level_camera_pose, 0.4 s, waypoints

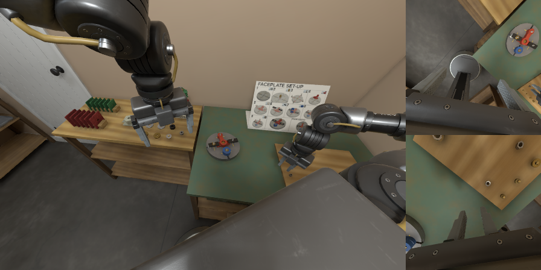R 383 572 304, 0 100 0, 69 0 -72, 30. L -93 282 246, 0 100 0, 92 0 40, 110. Base. Camera 671, 0 76 65, 100 0 0
R596643326500600500569500428030 L477570311500600500592500540110 B500500500

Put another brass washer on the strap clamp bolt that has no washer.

R633647308500600500567500426030
